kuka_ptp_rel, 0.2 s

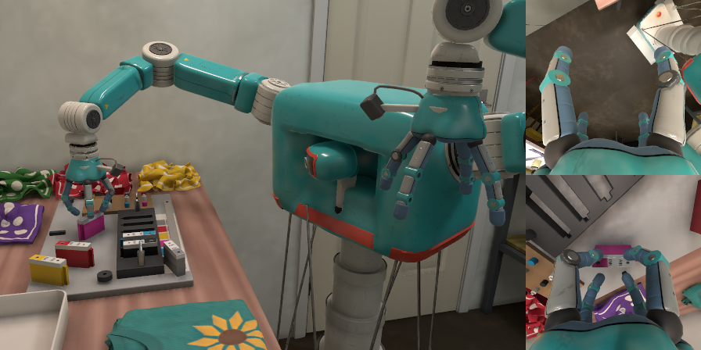R joints 97 78 -106 93 -73 68 -135, 483 -414 81, -1 0 -100, 96 -28 -1, 42, tips 0 -28 123, 27 0 123, 0 28 123, -28 0 123. L joints 100 94 -61 124 -57 104 -32, 317 333 301, 1 1 -100, 0 -100 -1, 126, tips 0 73 123, 73 0 123, 0 -73 123, -73 0 123. Torso joints 378. Base. Camera 817 598 488, -62 -73 -30, -77 64 3

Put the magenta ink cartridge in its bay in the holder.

R: PTP_REL {A1 -0.92, A2 -0.38, A3 -0.11, A4 0.07, A5 -0.51, A6 -1.00, A7 0.32}
R: GRIP(41.9)
L: PTP_REL {A1 -0.03, A2 0.05, A3 0.00, A4 0.00, A5 -0.01, A6 -0.01, A7 -0.06}
